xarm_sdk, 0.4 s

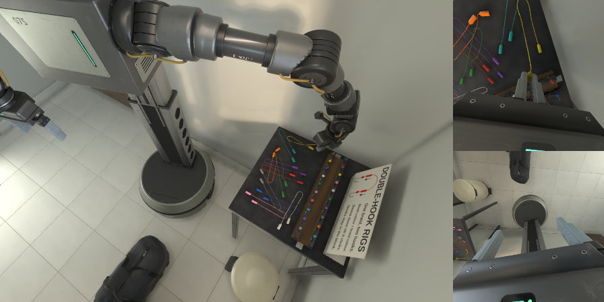R 313 -47 1188, 0 0 -100, 0 -100 0, 110. L -20 800 886, -6 -4 -100, -56 83 0, 8. Base. Camera 524 557 1689, -47 -15 -87, -25 97 -3
right.set_servo_cartesian([313.1, -47.3, 1188.1, 180.0, 0.0, -0.1])
right.set_gripper_position(850)
left.set_servo_cartesian([-19.6, 800.1, 886.0, 180.0, -4.0, -146.1])
left.set_gripper_position(60)
base.move(0.0, 0.0, 0.0)

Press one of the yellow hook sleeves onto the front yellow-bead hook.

right.set_servo_cartesian([313.2, -47.1, 1188.0, 180.0, 0.0, -0.1])
left.set_servo_cartesian([-16.6, 791.3, 929.0, 180.3, -12.2, -163.1])
left.set_gripper_position(38)
